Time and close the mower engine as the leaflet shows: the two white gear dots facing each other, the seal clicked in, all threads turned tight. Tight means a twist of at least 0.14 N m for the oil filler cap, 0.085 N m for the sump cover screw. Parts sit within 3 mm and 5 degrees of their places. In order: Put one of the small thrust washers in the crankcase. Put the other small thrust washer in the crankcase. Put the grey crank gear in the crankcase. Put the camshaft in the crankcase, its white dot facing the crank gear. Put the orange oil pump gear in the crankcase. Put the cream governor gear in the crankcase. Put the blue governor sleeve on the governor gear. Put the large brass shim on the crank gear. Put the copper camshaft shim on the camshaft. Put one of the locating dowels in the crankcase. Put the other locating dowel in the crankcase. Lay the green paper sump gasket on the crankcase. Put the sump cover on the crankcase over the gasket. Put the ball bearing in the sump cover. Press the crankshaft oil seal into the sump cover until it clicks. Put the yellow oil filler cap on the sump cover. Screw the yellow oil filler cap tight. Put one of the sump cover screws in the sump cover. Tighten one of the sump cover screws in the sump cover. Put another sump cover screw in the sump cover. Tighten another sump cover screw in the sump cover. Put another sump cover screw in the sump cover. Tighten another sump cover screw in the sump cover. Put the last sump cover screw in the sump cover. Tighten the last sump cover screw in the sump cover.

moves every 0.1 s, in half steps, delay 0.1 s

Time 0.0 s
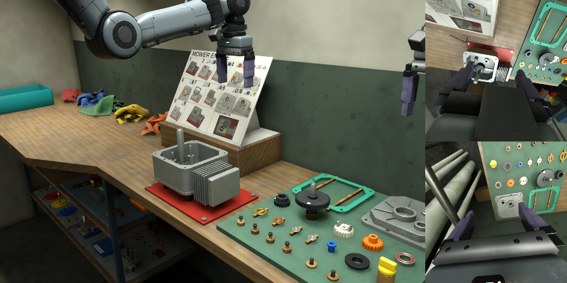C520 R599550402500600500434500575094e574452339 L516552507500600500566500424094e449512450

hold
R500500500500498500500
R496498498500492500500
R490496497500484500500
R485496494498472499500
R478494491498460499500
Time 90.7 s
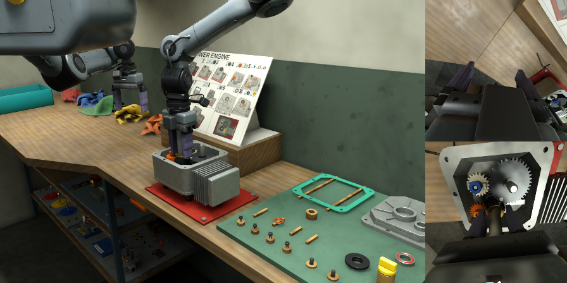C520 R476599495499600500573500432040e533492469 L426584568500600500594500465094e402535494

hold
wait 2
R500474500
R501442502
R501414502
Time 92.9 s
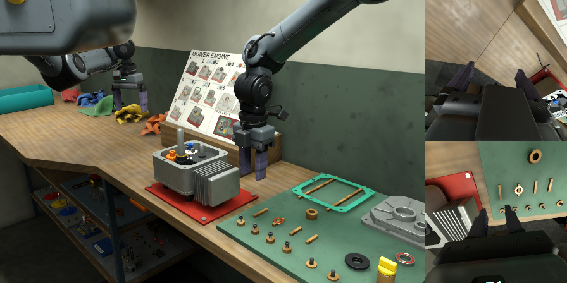C520 R528602451500600500566500425039e573487409 L426584568500600500594500465094e402535494

R553572457e500528450
R531568474502502499500e496532479
R513556487
R502532499
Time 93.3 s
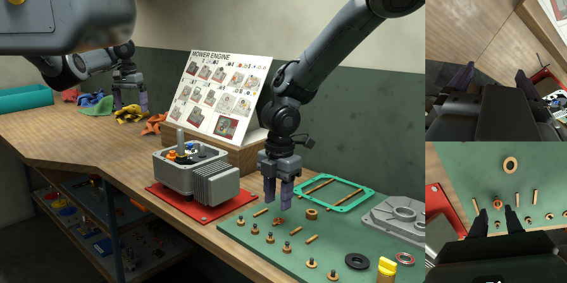C520 R537616442500600500564500424039e573493404 L426584568500600500594500465094e402535494

R500510500
hold
hold
hold
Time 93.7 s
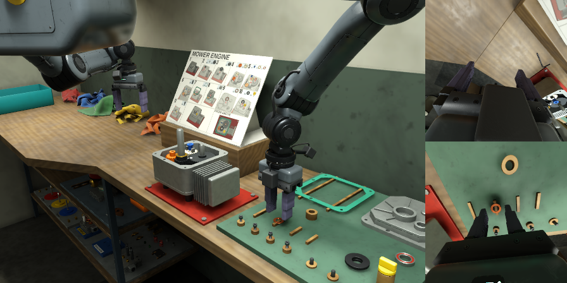C520 R538619442500600500564500424039e573494404 L426584568500600500594500465094e402535494

hold
R500514500497500499500
R500526500
R498524501
R500516500
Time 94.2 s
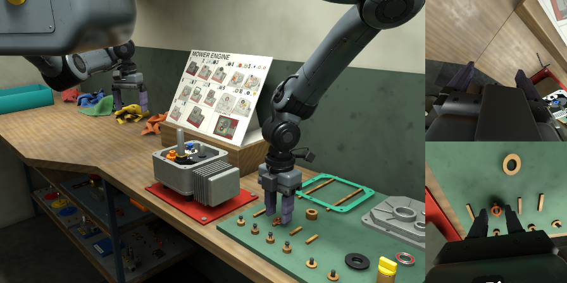C520 R538623442500600499564499424039e572496407 L426584568500600500594500465094e402535494

hold
R500502500
R500500500500500500481
hold
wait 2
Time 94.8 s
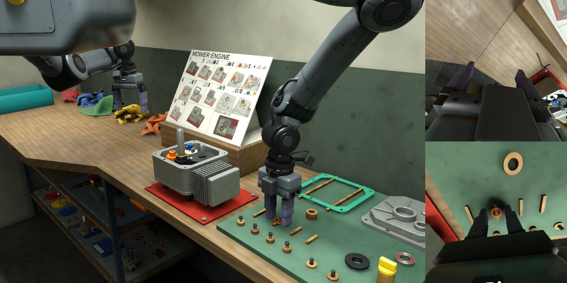C520 R538624442500600499565499424039e572497407 L426584568500600500594500465094e402535494

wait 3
R500500500500500500492
hold
hold
R500476500
R500448500503500501500
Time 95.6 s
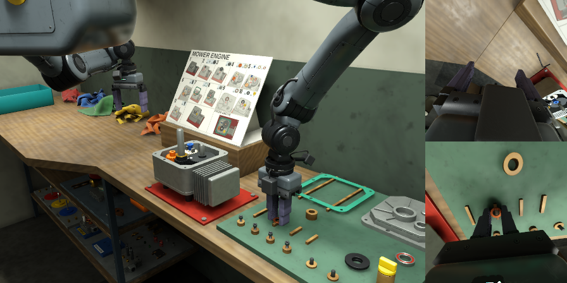C520 R537623442500600499565499424025e572496406 L426584568500600500594500465094e402535494

R499420503
R493406507
R475410531e506464506
R455428554498498501500e500482550
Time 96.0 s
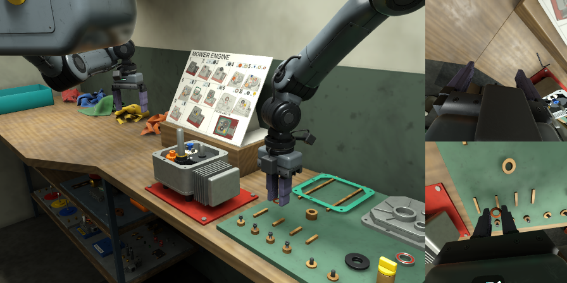C520 R536606444500600501564501423025e574487401 L426584568500600500594500465094e402535494

R436452574e491498590
R428470582500498500500
R426478588500496500500
R426480588
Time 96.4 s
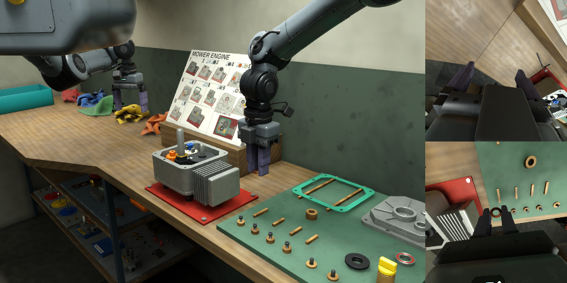C520 R522596460500600501566501425025e570488422 L426584568500600500594500465094e402535494

R426480588500496500500
R426480588
R425480586500498500500e441496599
R427480585500496500500
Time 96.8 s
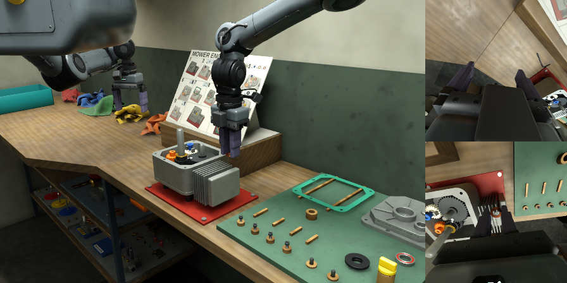C520 R506591480500600500567500426025e559489445 L426584568500600500594500465094e402535494

R435482580
R442486568500498500500
R459504547
R479520526
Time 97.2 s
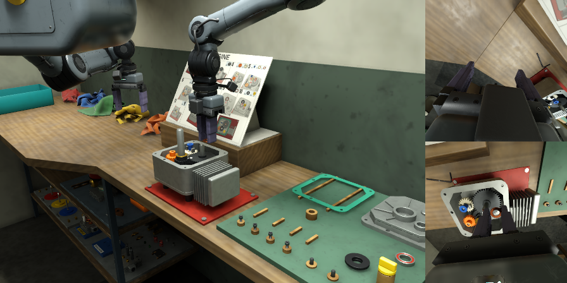C520 R492588496500600500569500428025e547489459 L426584568500600500594500465094e402535494

R492516510
hold
R500500500
hold
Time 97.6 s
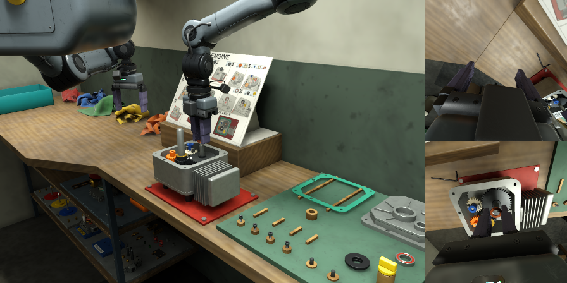C520 R491591498500600500569500428025e545491460 L426584568500600500594500465094e402535494

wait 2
R502508499500498500500
R502516499
R500520500
R498520501
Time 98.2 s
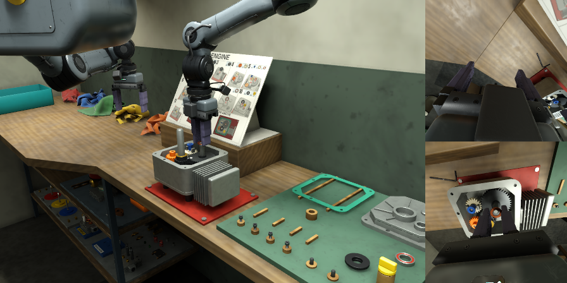C520 R491593498500600500570500428025e545492460 L426584568500600500594500465094e402535494

R500526500
R500532500
R500528500
R500520500
